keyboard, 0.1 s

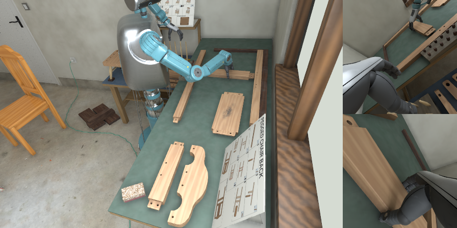R 329 878 1408, 24 97 -8, 30 0 95, 68, tips 27 5 124, 21 88 125, 3 88 125. L -59 728 1809, 0 100 0, -97 0 25, 80, tips 15 0 124, 21 -95 125, 4 -95 125. Base. Camera 896, -8 65 75, 99 13 0

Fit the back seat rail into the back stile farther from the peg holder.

R> d1 s1 x15 L> x1
